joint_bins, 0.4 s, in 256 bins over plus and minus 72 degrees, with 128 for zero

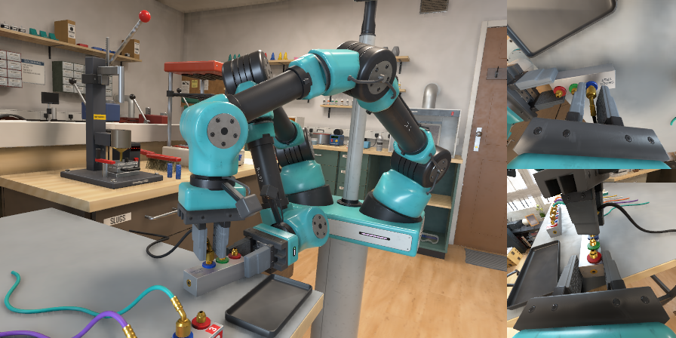R joints -14 64 114 -150 87 -20, 694 -9 23, 96 -24 -12, -25 -97 0, 35. L joints -24 65 62 -20 63 -90, 758 -32 60, 0 0 -100, 82 -57 0, 21. Camera 1176 273 268, -86 -48 -15, -50 87 6

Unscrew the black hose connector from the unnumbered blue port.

128 128 128 128 128 128 1 128 128 129 127 127 126 22
